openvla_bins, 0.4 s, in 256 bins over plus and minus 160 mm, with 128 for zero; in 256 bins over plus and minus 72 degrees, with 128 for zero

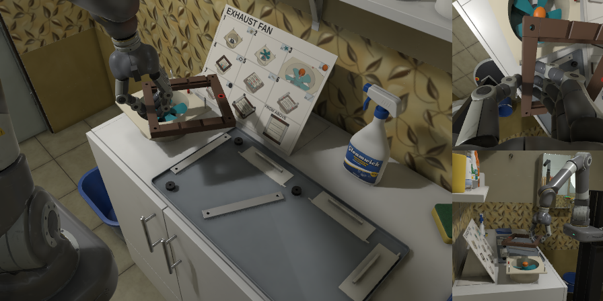R -195 -117 997, 12 67 74, 96 -26 8, 17, tips 0 -21 175, 30 19 179, 0 19 178, -30 19 178. Camera 809, -2 -70 -71

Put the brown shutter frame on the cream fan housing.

91 101 159 129 111 107 4 128 128 128 128 128 128 128 128 128 128 128 128
